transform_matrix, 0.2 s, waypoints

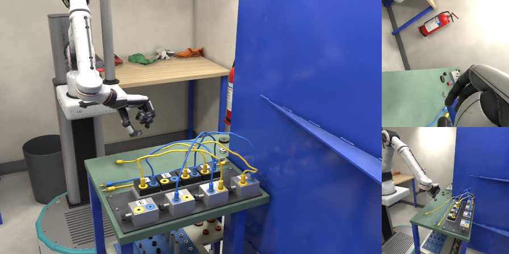R 541 132 158, 29 38 -88, -51 84 19, 12, tips 24 43 155, 24 91 157, 9 62 105, -14 57 93, -30 55 84. Base. Camera 1834 -303 787, -82 40 -41, 43 90 2
matrix: -0.810 -0.511 0.289 0.541 -0.394 0.838 0.377 0.132 -0.435 0.191 -0.880 0.158; gripper: 0.012; thumb: 0.024 0.043 0.155; index: 0.024 0.091 0.157; middle: 0.009 0.062 0.105; ring: -0.014 0.057 0.093; little: -0.030 0.055 0.084
base: 0.000 0.000 0.000

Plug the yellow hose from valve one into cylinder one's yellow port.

matrix: -0.829 -0.532 0.172 0.534 -0.481 0.835 0.265 0.107 -0.285 0.137 -0.949 0.140; middle: 0.009 0.062 0.104
